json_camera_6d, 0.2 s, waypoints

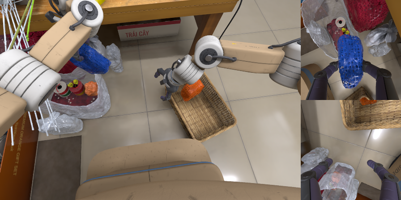R 42 -58 657, -30 13 94, 27 96 -5, 84, tips 0 -53 146, 0 48 147. L -252 -180 556, -24 32 92, 23 -90 38, 29, tips 0 24 146, 0 -22 147. Camera 845, 0 -36 -93
{"right": {"position": [0.042, -0.058, 0.657], "rotation": [0.915, -0.240, 0.325, 0.268, 0.962, -0.046], "gripper": 0.084, "thumb": [0.000, -0.053, 0.146], "index": [0.000, 0.048, 0.147]}, "left": {"position": [-0.252, -0.180, 0.556], "rotation": [-0.942, -0.305, -0.140, 0.234, -0.896, 0.377], "gripper": 0.029, "thumb": [0.000, 0.024, 0.146], "index": [0.000, -0.022, 0.147]}}

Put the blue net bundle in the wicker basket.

{"right": {"position": [0.017, -0.059, 0.636], "rotation": [0.894, -0.125, 0.431, 0.167, 0.984, -0.061], "gripper": 0.089, "thumb": [0.000, -0.054, 0.146], "index": [0.000, 0.053, 0.147]}, "left": {"position": [-0.210, -0.163, 0.571], "rotation": [-0.973, -0.225, -0.056, 0.197, -0.930, 0.310], "gripper": 0.014, "thumb": [0.000, 0.022, 0.146], "index": [0.000, -0.019, 0.146]}}
